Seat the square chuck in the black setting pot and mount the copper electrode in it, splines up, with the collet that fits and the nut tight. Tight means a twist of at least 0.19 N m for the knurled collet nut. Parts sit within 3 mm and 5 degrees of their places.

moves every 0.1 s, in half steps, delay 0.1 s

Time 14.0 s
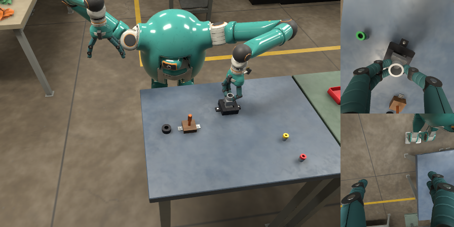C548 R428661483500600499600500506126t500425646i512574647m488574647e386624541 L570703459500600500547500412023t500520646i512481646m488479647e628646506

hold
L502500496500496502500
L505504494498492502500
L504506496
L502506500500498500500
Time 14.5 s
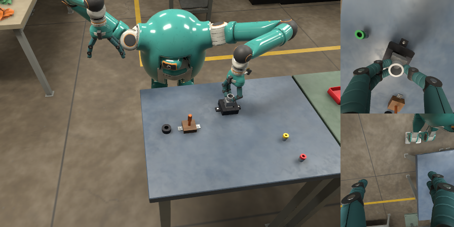C548 R428661483500600499600500506126t500425646i512574647m488574647e386624541 L570704458499600499550500413023t500520646i512481646m488479647e628647506

L500508500
L500508500
L500508500
L500512500
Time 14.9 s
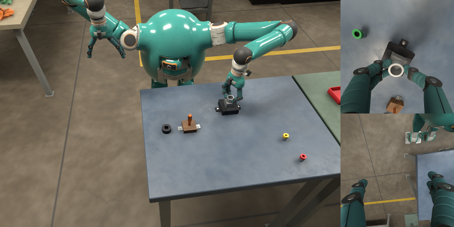C548 R428661483500600499600500506126t500425646i512574647m488574647e386624541 L570705459499600500550500414022t500520645i512481646m488479647e629647506

L500514498
L500510498
hold
hold
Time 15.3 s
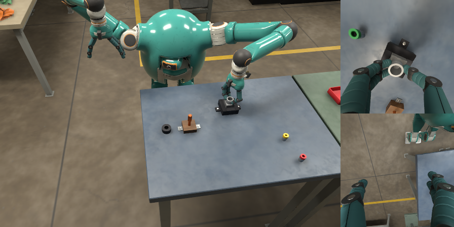C548 R428661483500600499600500506126t500425646i512574647m488574647e386624541 L570708459499600500550500414023t500519645i512480646m488479647e629648506

hold
L500502500t500489496i500509497m500510497
Lt500496499i500503499m500504499
Lt500501500i500499500m500499500
Lt500502500i500498500m500498500
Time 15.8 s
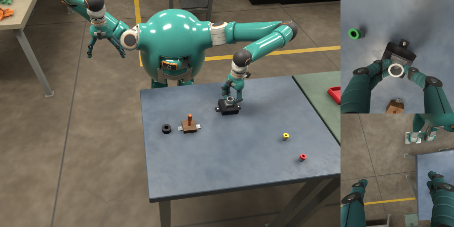C548 R428661483500600499600500506126t500425646i512574647m488574647e386624541 L570708459499600500550500414026t500521646i512479647m488477647e629648506

Lt500503500i500497500m500497500
Lt500504500i500496500m500496500
Lt500506500i500494500m500495500
Li500496500m500498500
hold
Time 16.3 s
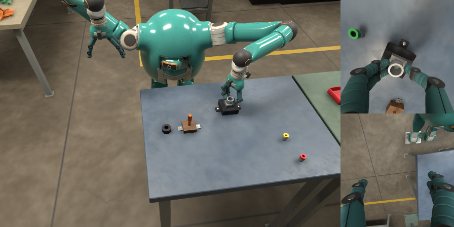C548 R428661483500600499600500506126t500425646i512574647m488574647e386624541 L570708459499600500550500414036t500526646i512474647m488473647e629648506

hold
hold
hold
L500486500t500501500i500499500m500499500
L500470500
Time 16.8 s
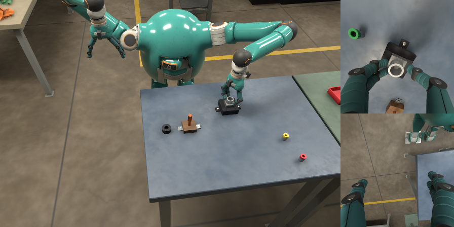C548 R428661483500600499600500506126t500425646i512574647m488574647e386624541 L570707459499600500550500414038t500528646i512473647m488473647e629648506

L500456500t500501500i500499500
L500452500
L498458500
L500468500
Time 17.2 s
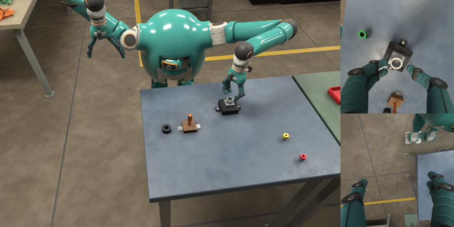C548 R428661483500600499600500506126t500425646i512574647m488574647e386624541 L570698459499600499551500414040t500529646i512472647m488472647e628645506

L500482500
hold
hold
hold
B497498500
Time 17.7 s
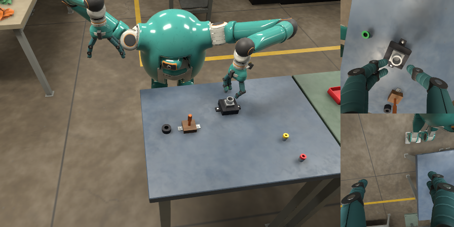C548 R428661483500600499600500506126t500425646i512574647m488574647e386624541 L570695459499600500550500414040t500529646i512472647m488472647e628645506

B491492500
B484485500
B481483500
B485487500
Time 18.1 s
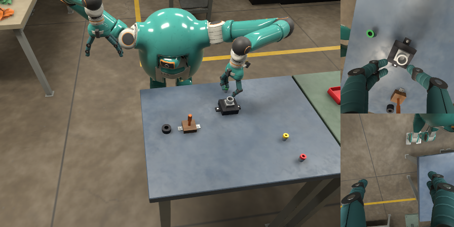C548 R423661489500600499600500506126t500425646i512574647m488574647e381624546 L565695464499600500550500414040t500529646i512472647m488472647e622645512

hold
hold
hold
hold
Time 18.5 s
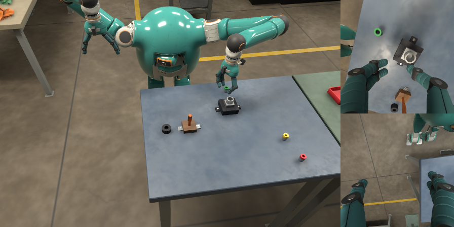C548 R422661489500600499600501506126t500425646i512574647m488574647e379624548 L564696465499600500550500414040t500529646i512472647m488472647e621645513

hold
hold
hold
L507508515500498500500
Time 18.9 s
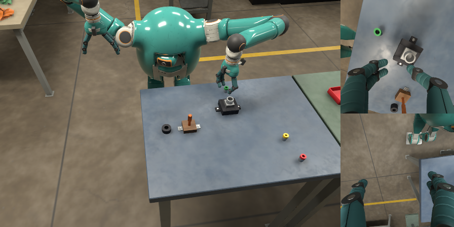C548 R422661490500600499600500506126t500425646i512574647m488574647e379624548 L564695465499600500550500414040t500529646i512472647m488472647e621645513

L513516535500496500500
L519526556500492500500
L524532566500490500500
L524534568502492498500
